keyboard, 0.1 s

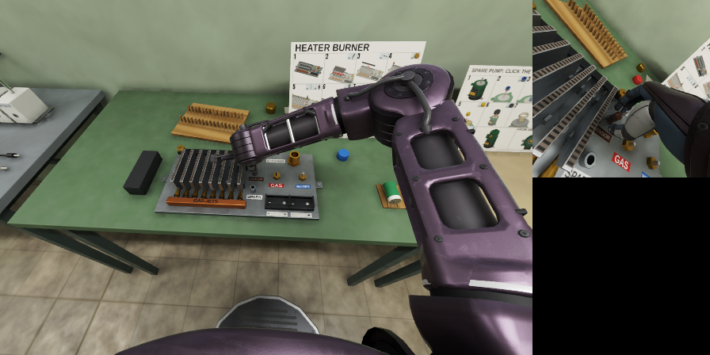R -37 469 393, 3 100 2, 5 -2 100, 24, tips 13 21 105, 20 57 105, 5 58 105, -9 34 56, -18 33 50. Base. Camera 533, 0 81 59, 100 0 0

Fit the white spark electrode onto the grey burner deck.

> d1 r14 w1
